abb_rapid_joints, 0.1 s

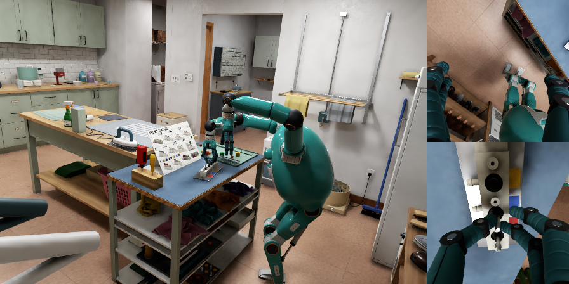R joints 113 35 -79 75 100 -86 -106, 539 3 909, -5 5 -100, -98 18 6, 8, tips 0 -9 146, 12 23 146, -12 8 147. L joints 24 136 7 90 -45 96 -58, 398 425 1156, 0 0 -100, 35 -94 1, 126, tips 0 75 145, 12 -74 147, -12 -74 147. Torso joints 420. Base. Camera 263 1777 1597, 14 -95 -29, -98 -16 7
T_ROB_R: MoveAbsJ [112.8,35.0,-78.8,75.2,99.8,-85.9,-105.5], vmax, fine, tool0;
T_ROB_R: g_MoveTo 7.8;
T_ROB_R: Set_thumb [0.0,-9.5,145.7];
T_ROB_R: Set_index [11.5,23.1,146.4];
T_ROB_R: Set_middle [-11.5,7.7,146.9];
T_ROB_L: MoveAbsJ [24.3,135.6,6.9,90.0,-45.1,96.2,-57.9], vmax, fine, tool0;
T_ROB_L: g_MoveTo 126.1;
T_ROB_L: Set_thumb [0.0,75.1,145.4];
T_ROB_L: Set_index [11.5,-74.1,146.5];
T_ROB_L: Set_middle [-11.5,-74.1,146.5];
Set_torso [419.5];
Set_base [0.0,0.0,0.0];

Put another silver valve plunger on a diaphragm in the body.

T_ROB_R: MoveAbsJ [112.5,34.7,-78.9,75.0,99.4,-85.6,-105.6], vmax, fine, tool0;
T_ROB_R: g_MoveTo 0.0;
T_ROB_R: Set_thumb [0.0,-6.0,144.7];
T_ROB_R: Set_index [11.5,23.2,146.3];
T_ROB_R: Set_middle [-11.5,0.6,143.7];
Set_base [0.2,-0.1,0.0];
